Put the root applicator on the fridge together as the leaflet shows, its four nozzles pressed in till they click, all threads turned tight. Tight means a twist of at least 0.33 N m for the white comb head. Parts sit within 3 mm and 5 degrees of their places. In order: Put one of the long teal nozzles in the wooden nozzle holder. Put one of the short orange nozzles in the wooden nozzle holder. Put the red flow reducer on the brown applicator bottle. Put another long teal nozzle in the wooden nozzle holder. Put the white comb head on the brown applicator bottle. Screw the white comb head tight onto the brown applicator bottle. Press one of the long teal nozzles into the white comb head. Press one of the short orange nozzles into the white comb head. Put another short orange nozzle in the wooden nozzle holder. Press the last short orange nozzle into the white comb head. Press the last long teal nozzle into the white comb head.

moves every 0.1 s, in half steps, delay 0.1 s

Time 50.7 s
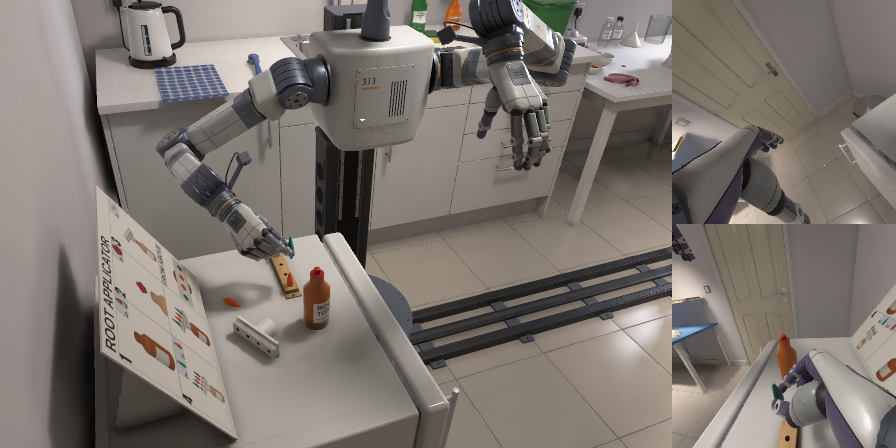C536 R478678473576565507520488403002t516534624i516558625m507545563r490543556l478542551e403668568 L572605456500600500466500594096t515512623i521394624m504394625r487393622l472396602e614593535

R487550515522518494500
R491542511514512497500
R495530507
R498518502
R500508500
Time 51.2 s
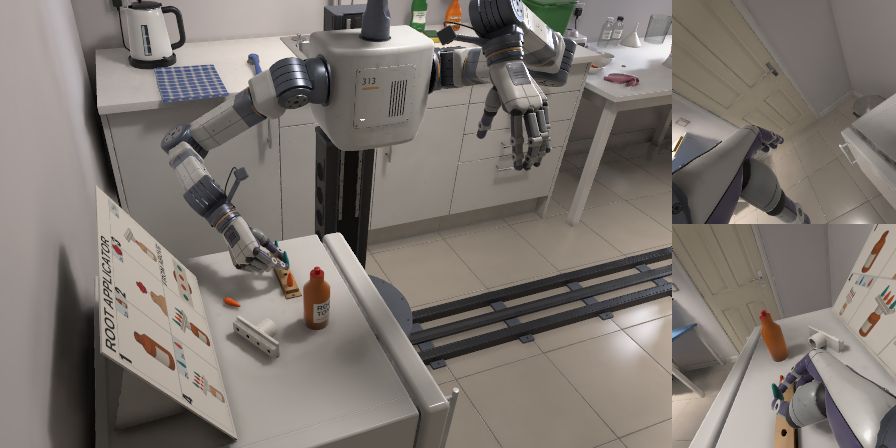C536 R475688476579561507509501400002t516534624i516558625m507545563r490543556l478542551e404669573 L572605456500600500465500594096t515512623i521394624m504394625r487393622l472396602e614593535

hold
hold
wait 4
R500502498502500504500
R500504496503500510500
R500508498503500510500
